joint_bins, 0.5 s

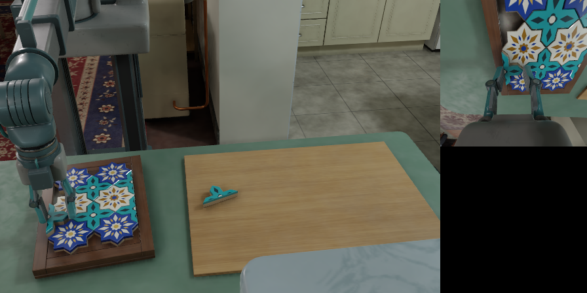R joints -4 88 113 111 0 -88 -2, 731 48 59, 0 0 -100, -10 99 0, 37. Torso joints 545. Camera 1363 269 637, -80 10 -59, 13 99 0

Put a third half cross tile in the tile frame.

128 126 128 128 128 130 128 126 128
